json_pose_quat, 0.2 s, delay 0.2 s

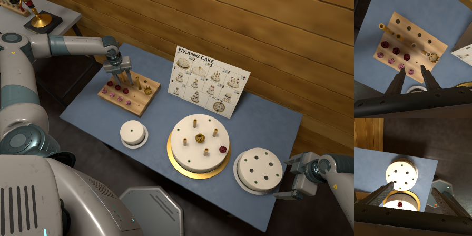R 592 -344 297, -3 13 -99, -97 -26 0, 128. L 510 534 184, 0 -1 -100, 81 -59 1, 52. Base. Camera 231 -172 1116, 30 33 -90, 69 -72 -3
{"right": {"position": [0.592, -0.344, 0.297], "rotation": [0.043, -0.792, 0.607, 0.055], "gripper": 0.128}, "left": {"position": [0.510, 0.534, 0.184], "rotation": [0.005, 0.892, 0.453, -0.003], "gripper": 0.052}, "base": [0.000, 0.000, 0.000]}

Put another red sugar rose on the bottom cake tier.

{"left": {"position": [0.505, 0.572, 0.105], "rotation": [0.000, 0.867, 0.498, 0.000]}}
